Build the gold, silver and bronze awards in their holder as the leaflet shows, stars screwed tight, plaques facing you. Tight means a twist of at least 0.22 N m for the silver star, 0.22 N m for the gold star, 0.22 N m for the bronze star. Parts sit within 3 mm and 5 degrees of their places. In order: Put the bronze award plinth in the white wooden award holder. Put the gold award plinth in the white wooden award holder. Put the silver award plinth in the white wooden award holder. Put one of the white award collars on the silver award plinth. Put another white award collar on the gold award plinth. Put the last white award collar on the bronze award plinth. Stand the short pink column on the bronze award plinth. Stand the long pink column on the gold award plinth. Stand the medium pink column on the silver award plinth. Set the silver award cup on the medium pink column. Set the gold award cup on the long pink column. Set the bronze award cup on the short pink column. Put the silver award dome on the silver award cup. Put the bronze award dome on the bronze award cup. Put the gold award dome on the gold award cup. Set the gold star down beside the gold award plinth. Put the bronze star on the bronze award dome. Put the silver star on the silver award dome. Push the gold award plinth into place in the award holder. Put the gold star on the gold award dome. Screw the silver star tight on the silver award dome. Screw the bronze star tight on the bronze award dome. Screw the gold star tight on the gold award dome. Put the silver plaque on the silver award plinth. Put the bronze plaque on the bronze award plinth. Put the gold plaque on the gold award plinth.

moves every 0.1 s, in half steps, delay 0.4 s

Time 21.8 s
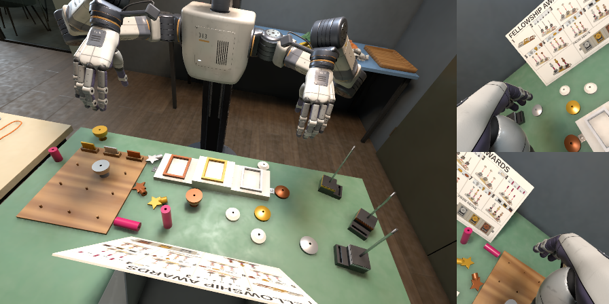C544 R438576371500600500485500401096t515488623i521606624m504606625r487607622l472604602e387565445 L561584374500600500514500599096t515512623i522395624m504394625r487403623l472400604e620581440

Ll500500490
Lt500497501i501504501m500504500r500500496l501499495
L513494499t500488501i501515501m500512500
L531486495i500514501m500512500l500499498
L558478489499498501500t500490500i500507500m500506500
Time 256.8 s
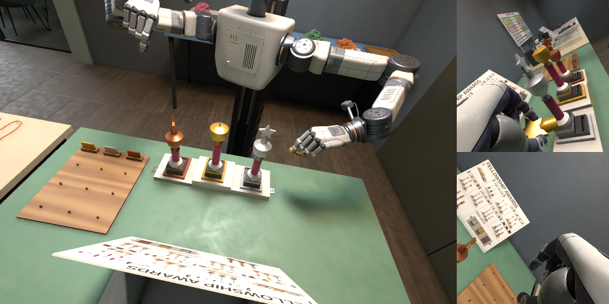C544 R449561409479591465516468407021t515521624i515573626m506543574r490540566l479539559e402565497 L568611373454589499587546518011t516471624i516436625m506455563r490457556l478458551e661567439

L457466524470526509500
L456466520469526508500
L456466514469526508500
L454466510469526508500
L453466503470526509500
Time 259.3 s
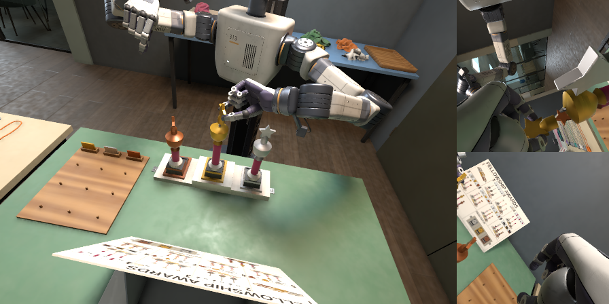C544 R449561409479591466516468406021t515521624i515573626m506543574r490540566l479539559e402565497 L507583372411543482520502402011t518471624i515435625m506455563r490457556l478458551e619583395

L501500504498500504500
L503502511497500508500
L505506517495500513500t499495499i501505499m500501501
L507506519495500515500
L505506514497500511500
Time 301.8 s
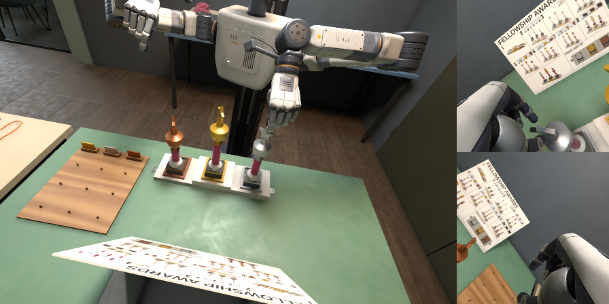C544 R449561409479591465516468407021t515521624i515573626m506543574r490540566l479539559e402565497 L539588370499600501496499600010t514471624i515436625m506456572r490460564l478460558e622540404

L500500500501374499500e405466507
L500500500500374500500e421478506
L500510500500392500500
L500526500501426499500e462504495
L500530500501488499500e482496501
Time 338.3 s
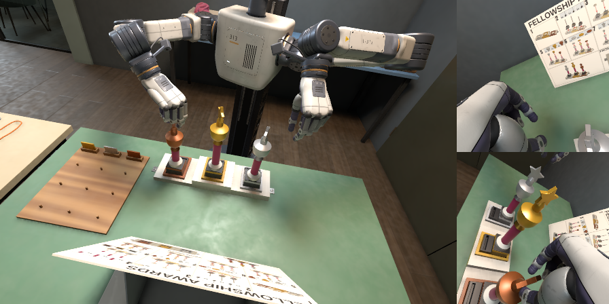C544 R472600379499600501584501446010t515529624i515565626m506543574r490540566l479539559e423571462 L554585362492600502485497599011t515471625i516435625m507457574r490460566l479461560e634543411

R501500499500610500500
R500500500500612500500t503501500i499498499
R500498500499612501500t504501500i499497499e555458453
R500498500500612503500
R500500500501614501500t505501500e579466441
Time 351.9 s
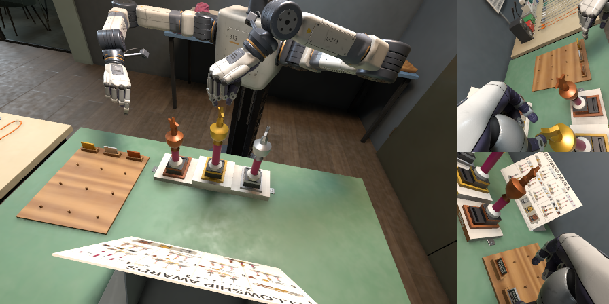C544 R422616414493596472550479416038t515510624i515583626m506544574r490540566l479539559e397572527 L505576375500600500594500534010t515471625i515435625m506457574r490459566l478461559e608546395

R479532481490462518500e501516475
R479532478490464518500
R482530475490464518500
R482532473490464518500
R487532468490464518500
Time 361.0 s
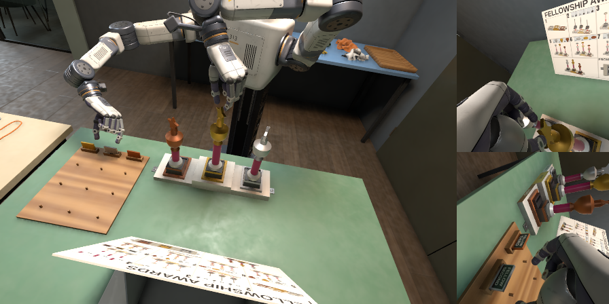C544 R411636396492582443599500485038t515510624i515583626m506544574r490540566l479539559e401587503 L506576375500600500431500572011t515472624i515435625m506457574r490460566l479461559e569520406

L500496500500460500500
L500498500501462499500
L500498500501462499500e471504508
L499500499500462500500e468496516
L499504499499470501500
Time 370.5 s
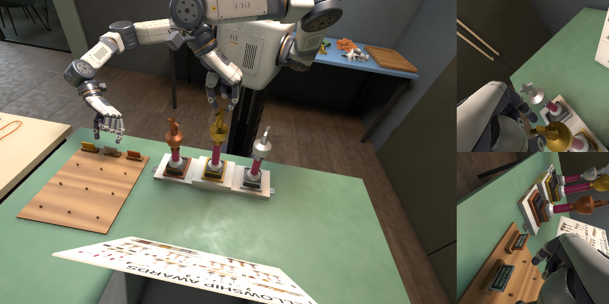C544 R411636396492582443599500486038t515510624i515583626m506544574r490540566l479539559e401587503 L506580375500600499404500527010t515471624i515436625m507457574r490460566l478461559e558522407

L501500501501612501500t500497500i500504500e575470501
L503498503500620500500t500497500i500504500
L501498501499620501500t500497500i501504500
L500500500500620500500t500497500i501504500e608502486
L499500499500620500500t500499500i500499500
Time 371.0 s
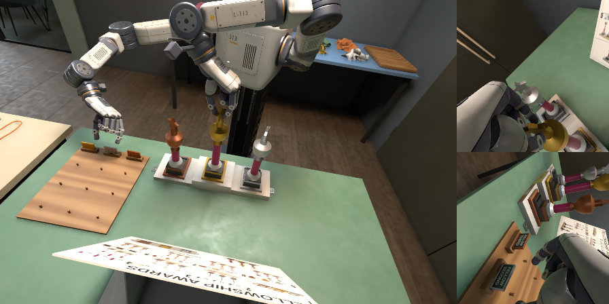C544 R411637396492582443599500485038t515510624i515583626m506544574r490540566l479539559e401587503 L505584375500600500408500539005t515468624i515439625m507457574r490460566l478461559e560523406

L500500500500620500500t500487496i502514495m500500499r500500499l501500499e615532482
L500502500501620501500t502473488i505528486m500500497r500500497l501500497
L500500500501618501500t503464481i508537478e605558483
L500500500501616501500m500500497r500500497l500500497
L501498501499612501500t505466482m500500497r500500497l500500498
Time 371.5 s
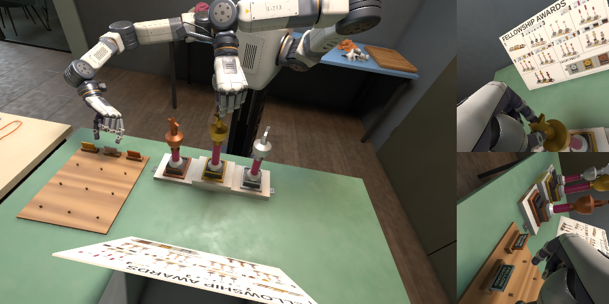C544 R411636396492582443599500486038t515510624i515583626m506544574r490540566l479539559e401587503 L505584375500600500483500599002t516466625i516441626m507457574r490460566l478461559e583521404

L500498500500610503500m500500497l500500498
L500498500501606501500t509467482i507533480m500500497r500500497l501499498e525588468
L500498497501606501500t506482493i503518492m500500499r500500499l500500499e497604459
L500498497501610501500t502500500i500499500m500500502r500500501l500500501
L500490497501588501500t501502500i499497500
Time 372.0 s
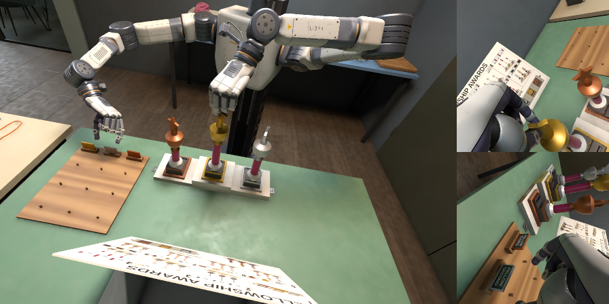C544 R411636396492582443599500485038t515510624i515583626m506544574r490540566l479539559e401587503 L505584375501600500572499570000t511461623i517445625m507457570r491460562l479461556e606535399

L500474500503534500500t501504500i499496500
L500468503501474499500t501507500i499493500m500500502r500500502l500500502
L500478503501428499500t503508500i499492500m500500502r500500503
L500494503500402500500t503505501i499495501m500500502r499499503
L500500500500392500500m499500502r500500502l500500502
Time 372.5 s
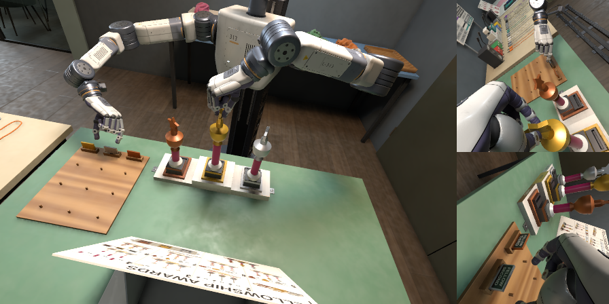C544 R411636396492582443599500485038t515510624i515583626m506544574r490540566l479539559e401587503 L506584375500600499600500491000t511463623i517443625m507457569r491460561l479460555e606554391

L500500500500390500500m499500502r500500502
L499500501500386500500m500500502r500500502e464438515
L499500501500380500500l500500501
L499500501500376500500m500500501
L497500500500374500500e396432515
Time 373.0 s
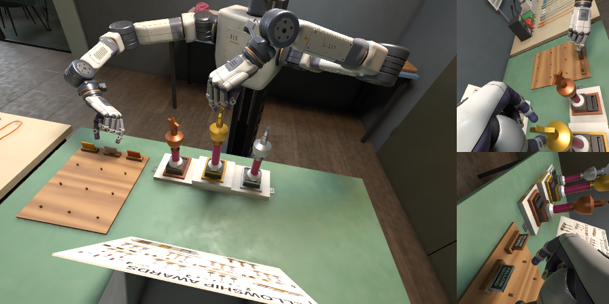C544 R411636396492582443599500486038t515510624i515583626m506544574r490540566l479539559e401587503 L506580375501600500590499543011t514471624i516435626m507457572r490460564l478460557e608547394

L499500499499374499500e386434522
L500500500500372497500e380446525
L500502503500374497500e379448538
L499502501503372497500e377446550
L500500500501374499500e386468545
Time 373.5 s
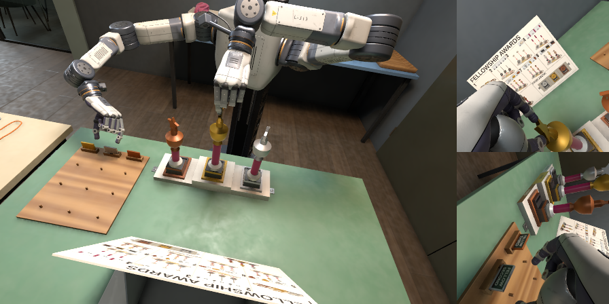C544 R411636396492582443599500485038t515510624i515583626m506544574r490540566l479539559e401587503 L506580375499600501515499599010t514471624i516436626m506457574r490460566l478460559e594533397

L500498500501376499500
L500512500500400497500
L500530500501436499500t501497500i500505500
L500530500500502500500t500495500i500506500e497506494
L501516501500564500500i500507500e537482501
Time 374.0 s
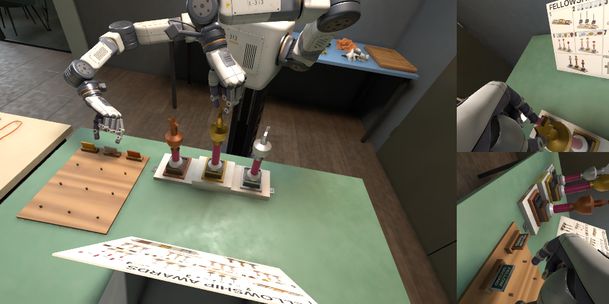C544 R411636396492582443599500485038t515510624i515583626m506544574r490540566l479539559e401587503 L505580375499600500421499562010t514471624i516436626m506457574r490460566l478460559e566520406

L501502501500606500500t500496500i501507500e566470503
L503498503500620500500t500496500i501507499
L500498500500622500500t500496500i500501499
L499500499500620500500t500489497i502515495m500500499r500500499e605500486
L499500501500618500500t502475490i506529487m500500497r500500497l501500498
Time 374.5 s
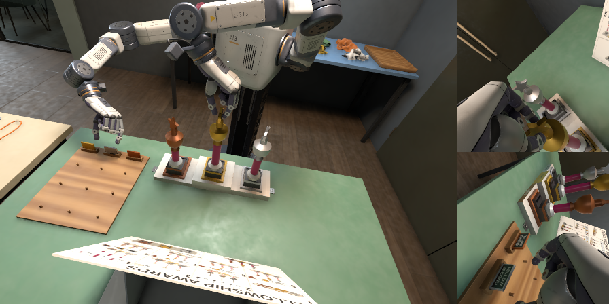C544 R411636395492582443599500486038t515510624i515583626m506544574r490540566l479539559e401587503 L505584375500600500407500536003t515467624i516441626m506457574r490460566l478460559e560523406

L500500503499618501500t504464481i509540477e614528483
L500500503500618503500t504464481m500500497r500500497l501499497
L500498500501620501500t504464480i508538477m500500497r500500497e609558482
L501498499501616501500t506465481m500500497r500500497l500500498
L501498499500612500500t508465481m500500497r500500497l500500498
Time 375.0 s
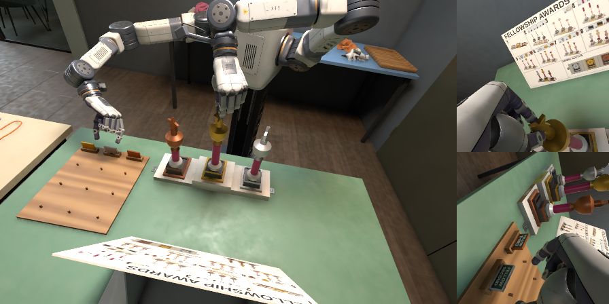C544 R411636396492582443599500486038t515510624i515583626m506544574r490540566l479539559e401587503 L506584375501600500480500598000t516464624i516445626m506457573r490460565l478460559e582521404

L500498500501610501500
L500498500501606501500t512465481i507535478m500500497r500499497l500499498e529582473
L500496497501606501500t509477491i503521489m500500499r500500499l500500499e505602462
L500496497501608501500t504496499i500502499m500500501r500500501l500500501e479598460
L500492497501596501500t504503501i499495501
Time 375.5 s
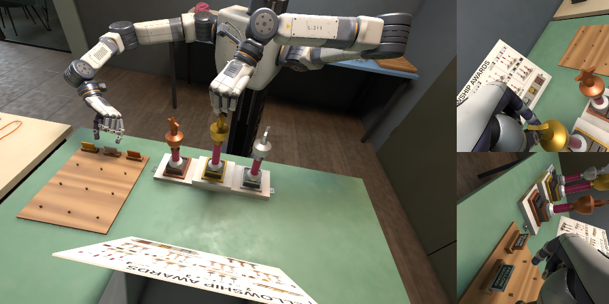C544 R411636396492582443599500485038t515510624i515583626m506544574r490540566l479539559e401587503 L505585375501600500569499572000t509462623i517448625m506457568r490460560l479460555e606535399

L500476500501548501500t504505501i499494501
L500466503501488501500t504508500i498490500m500500502r500500501l500501501
L501474504501434499500t505510500i498488499m500500504r500500502l501501503
L501492501501406499500t505505501i498488499m500500505r500501503l501502503e525456521
L500500500500394500500t504501501i499494500m500501503r500500502e512446522
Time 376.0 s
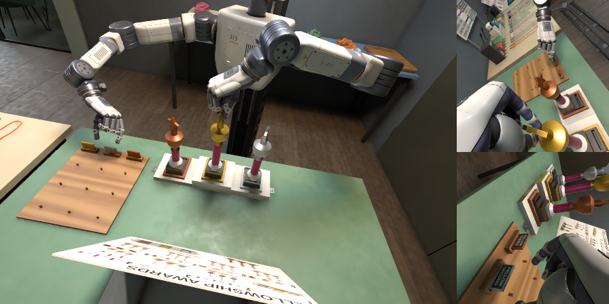C544 R411636395492582443599500485038t515510624i515583626m506544574r490540566l479539559e401587503 L506584375500600500600500493000t506464623i517448625m506457567r490460560l478459554e606555391

L500500500500392500500i500499501m500500502r500500502l500500502
L499500501500386500500m500500502r500500502
L499500501500380500500t501499500i500502500e442434511
L497500500500374500500r500500502l500500501
L497500500499374499500e399430516
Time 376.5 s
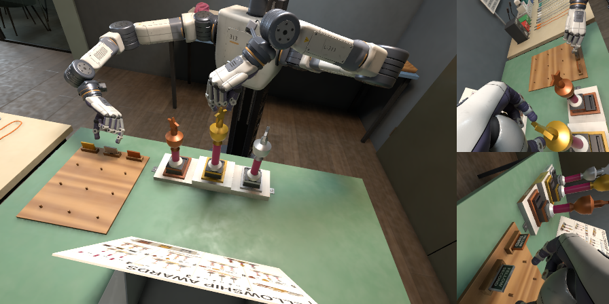C544 R411636396492582443599500486038t515510624i515583626m506544574r490540566l479539559e401587503 L506580375501600500592499539013t513473624i515433625m506457572r491461563l479461558e608548394

L497500500499374499500e388436521
L500500500500374497500
L500500500500372497500e380450533
L500502500501372499500e378444549
L499500501500372497500e384456552
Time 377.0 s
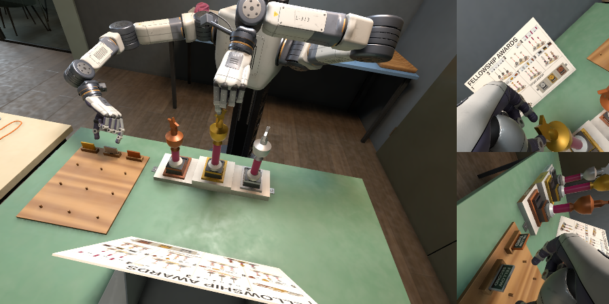C544 R411636396492582443599500485038t515510624i515583626m506544574r490540566l479539559e401587503 L506580375499600501518499598010t515471624i515435625m506457574r491460566l479461559e594533397

L499498501501374499500
L499498501501404499500
L500502500500450500500
L503502500500484500500
L501500501
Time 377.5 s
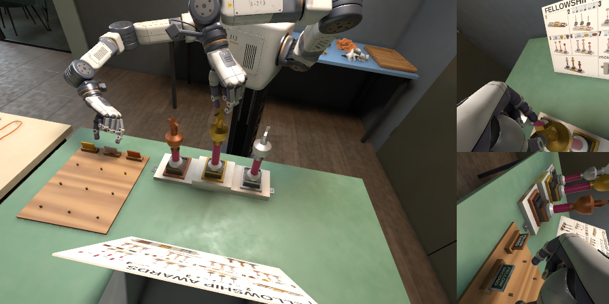C544 R411636396492582443599500486038t515510624i515583626m506544574r490540566l479539559e401587503 L506580375499600500424499565010t515471624i515435625m506457574r491460566l479461560e567521406

hold
hold
hold
L500504500500498500500
L501516501500486500500
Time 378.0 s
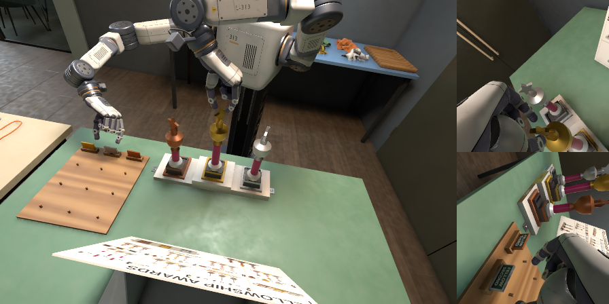C544 R411636396492582443599500486038t515510624i515583626m506544574r490540566l479539559e401587503 L506580375499600500404500526010t515471624i515435625m506457574r491460566l479461560e559523407

L501530501500482500500t500496500i500504500
L499528499500522500500e509498497
L499514499500574500500t500496500i500504500e541480503
L501500501500610500500t500496500i500505500e571470502
L503496503500620500500t500496500
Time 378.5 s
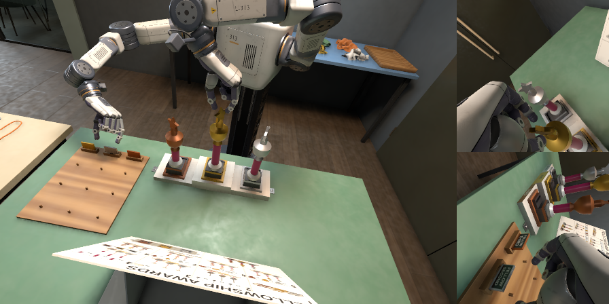C544 R411636396492582443599500486038t515510624i515583626m506544574r490540566l479539559e401587503 L506581375499600500403500524010t515471624i515435625m506457574r491460566l479461560e558524406

L501498501500620500500t500496500i500505500
L501500499500620500500t500496500i501505500e606504487
L499500499500620500500t501500500i500502500
L500500500499620501500t501486495i503515494m500500498r499499499l500500499e616530484
L500502500500620503500t502472487i506528485m500500497r500500497l500500497
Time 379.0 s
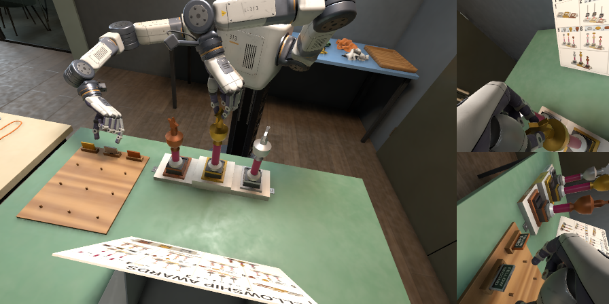C544 R411636396492582443599500486038t515510624i515583626m506544574r490540566l479539559e401587503 L505584375500600500431500572001t515465624i516441626m506457574r491460566l479461560e568521405

L501500501501620501500t503463480i508537478m500500497r500500497l501500497
L500500500500614500500i507535479m500500497r500500497e588564483
L500498500500610500500m500500497r500500497l501499498
L500498500501608501500m500500497r500500497l501500498
L499498499501606501500m500500497r500500497l500500498e526590470
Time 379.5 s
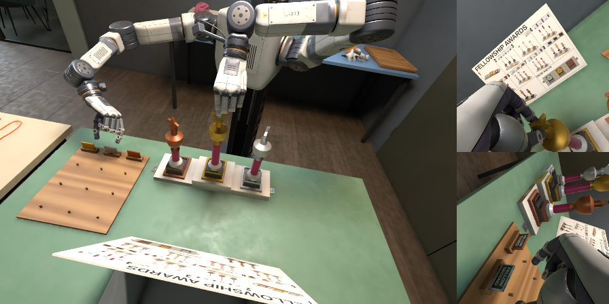C544 R411636396492582443599500486038t515510624i515583626m506544574r490540566l479539559e401587503 L505584375500600500523500597000t516463624i516444625m506457573r490460565l479461558e595526401

L500498497501606501500t504482493i503519492m500500499r500500499e498606460
L500498497501610501500t502500500i500499500m500500502r500500502l500500501
L501490499501586501500t502502500i500497500m500500502r500500502
L499476501501534501500t501504500i500496500
L500468503500476500500t500507500i499493500m500500501r500500501l500500502
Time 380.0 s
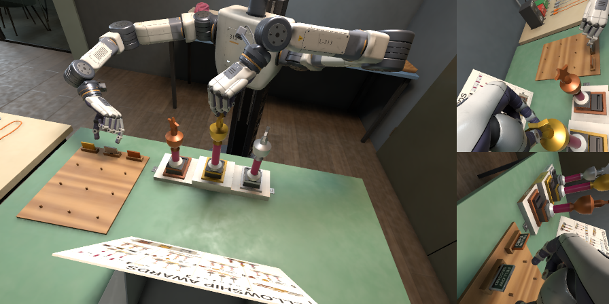C544 R411636396492582443599500485038t515510624i515583626m506544574r490540566l479539559e401587503 L505585375501600500592499540000t512461623i517445625m506457568r491460560l479461555e609543396

L500478503500428500500t501508500m500500502r500500502
L501494501500402500500t501506500m500500502
L500500500500392500500t501502501m500500502r500500502l500500502
L500500500500392500500m500500502
L499500501500386500500m500500502r499500502l500500502e461438512
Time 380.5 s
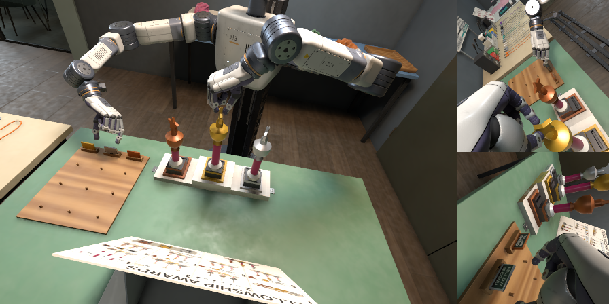C544 R411636396492582443599500485038t515510624i515583626m506544574r490540566l479539559e401587503 L505581375500600500600500494003t514466624i516440625m506457570r491460562l479461556e606553392

L499500501500380500500
L497500500500374500500r500499501e412430512
L497500500499374499500e395432517
L499500499500374497500e386436522
L500500500500372497500
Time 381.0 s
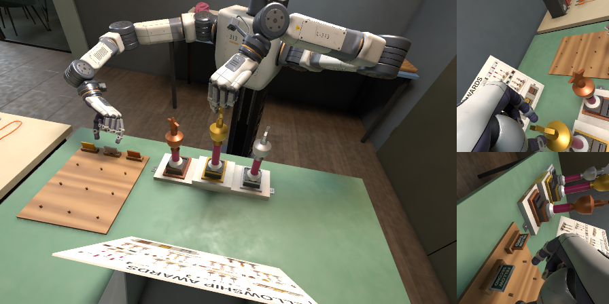C544 R411636396492582443599500486038t515510624i515583626m506544574r490540566l479539559e401587503 L506580375500600501569500572011t515472625i516435626m507457573r490460565l479461559e606542395

L500502500500374497500e380448536
L500502503500374497500e380446550
L499498501501374499500e388462548
L499498501501376499500
L500512500501400499500
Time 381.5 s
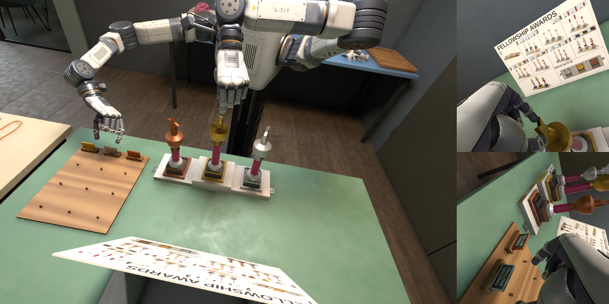C544 R411636396492582443599500485038t515510624i515583626m506544574r490540566l479539559e401587503 L505580375499600500473500596011t515471625i516435626m507457574r490460566l479461559e583528399

L501532499501436499500t500495500i500504500
L501530499500500500500t500493500i500505500e499506496
L501516501500564500500i500505500e534484501
L500500503500608500500t500494500i500506500e566472503
L500498503500618500500t500494500i500506500
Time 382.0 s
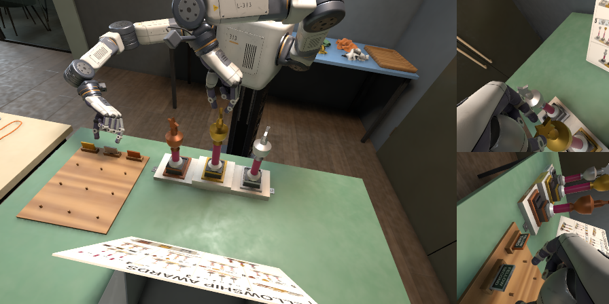C544 R411636396492582443599500485038t515510624i515583626m506544574r490540566l479539559e401587503 L505580375500600500404500529011t515471625i516435626m507457574r490460566l479461559e559523406

L500498500500620500500t500495498i501506498
L500500500500620500500t500481492i504520491m500500498r500500498l500500498e606498487
L500500500499622501500t503468483i507532482m500500497r500500497
L501498501499620501500t503462479i507535479m500500497l501500497e616526484
L501496501500620503500t505464480m500500497r500500497
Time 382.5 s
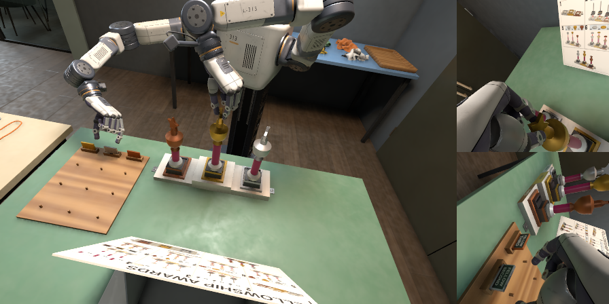C544 R411636396492582443599500486038t515510624i515583626m506544574r490540566l479539559e401587503 L505584375500600500427500569002t516465626i515440627m507457574r490460566l479461559e567521406

L500496500501618501500m500500497r500500497l501499498e608556483
L501496499501616501500t509466481m500500497l501499498
L500496500499612501500i506532481m500500497r500500497l500500498
L500496497500610503500t512466481m500500497l500500498
L499494499500606503500t513466481m500500497r499499497l500500498e529580473
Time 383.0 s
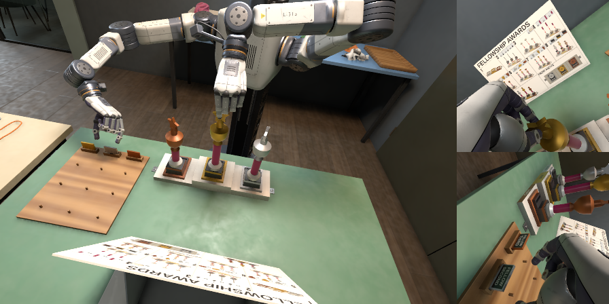C544 R411636396492582443599500486038t515510624i515583626m506544574r490540566l479539559e401587503 L505585375501600500519499598000t512460623i517444624m507456570r491460562l479461557e593526401

L500494497501606501500t508478491i503520491m500500499r500500499e503600462
L500496497501608501500t501496499i500504499m500500501r500500501l500500501e479600460
L501492499501596501500t500502500i500499500m500500502
L500476500501546501500t500503500i500497500
L499466501501488501500t501508499i500494499m500500502r500500502l501500501
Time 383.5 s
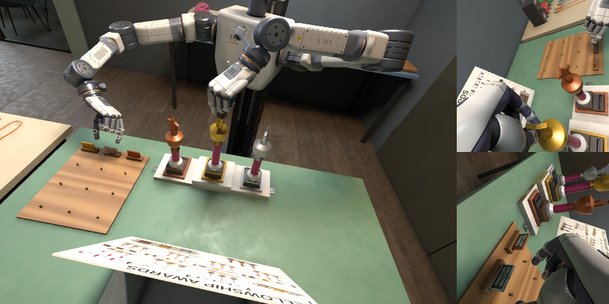C544 R411636396492582443599500485038t515510624i515583626m506544574r490540566l479539559e401587503 L505585375501600500590499543000t510460623i517446624m507456566r490460558l479460553e609543396

L500474503501436499500t503509500i499491500m500501503l501501502
L501492501501406499500t504507501i499494501m500500505r500500502l501502503e523450522
L500500500500394500500t503503501m500500505r500500502
L500500500500390500500t502500501m500500502l500500502
L499500501500388500500i499500500m499500502r499500502
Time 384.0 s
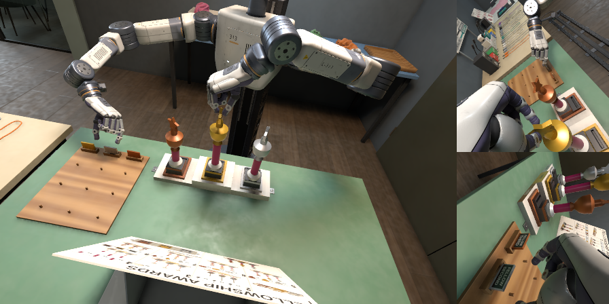C544 R411636396492582443599500485038t515510624i515583626m506544574r490540566l479539559e401587503 L505581375500600500600500493002t510465623i517441624m507456567r491460560l479460554e605555391

L499500501500380500500i499500500r499500502l500500501e443436510
L497500500500376500500r500500502l500500501
L497500500499372499500r500500502l500500501e401432514
L499502499499374499500r500500502e388436521
L500500500500372497500
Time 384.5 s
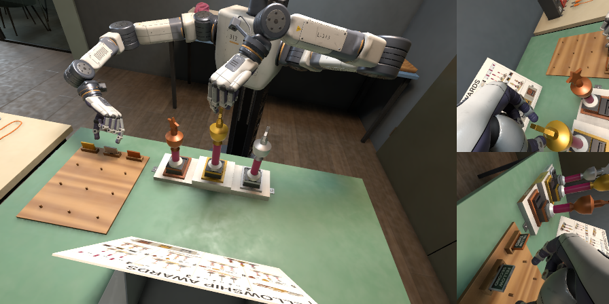C544 R411636396492582443599500486038t515510624i515583626m506544574r490540566l479539559e401587503 L506580375500600501572499569011t514472624i516435625m507457573r490460563l479461558e606543395

L499500501500374497500e380448533
L499502501500374497500l500500501e378440552
L500500500500374497500e387458549
L499498501500376500500
L499498501500404500500
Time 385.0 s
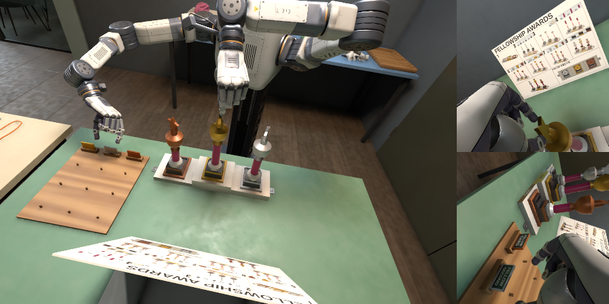C544 R411636396492582443599500485038t515510624i515583626m506544574r490540566l479539559e401587503 L506580375499600500477500597011t514471625i515435626m506457574r490460566l479461559e584528399

L501502499501448499500
hold
L501500501
hold
L499504501500498500500
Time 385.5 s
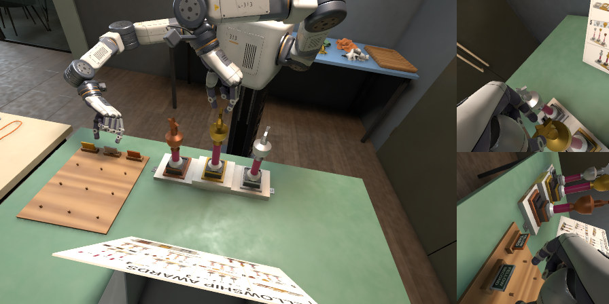C544 R411636396492582443599500485038t515510624i515583626m506544574r490540566l479539559e401587503 L505580375499600499406500533011t514471625i515435626m506457574r490460566l478461560e560523406

L500520500500484500500
L500532500t500494500i500505500e489510497
L500526500500528500500e513496499
L500510500500580500500t501494500i501506500e545478501
L501498501500612500500t501495500i501506500e574474499
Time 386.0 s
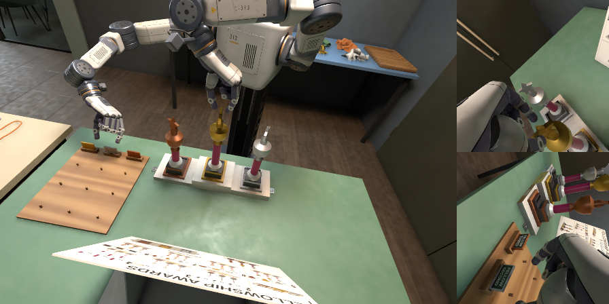C544 R411636396492582443599500485038t515510624i515583626m506544574r490540566l479539559e401587503 L505580375500600500403500526011t514471625i515435626m506457574r490460566l478461560e558524406

L503498500500620500500t500495500i500506500
L500498500500620500500t500499499i500503499
L499500499500620500500t500484494i503517493m500500499r500500498l501499498e608504486
L500500500500620503500t502470486i506530485m501500497r500500497
L501498501500620503500t504462479i508536478l501500497e616532484
